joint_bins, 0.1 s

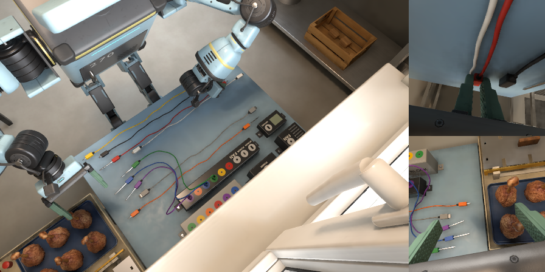R joints 140 81 -104 134 71 -70 52, 476 -335 194, 57 6 -82, 10 -99 0, 110. L joints 131 26 -136 127 81 -96 10, 352 290 17, 0 71 -71, -100 1 0, 12. Torso joints 372. Base. Camera 779 -191 991, -28 27 -92, 64 77 3

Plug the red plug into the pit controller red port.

128 128 128 128 128 128 128 255 131 132 130 132 129 129 127 0 128 128 128 128
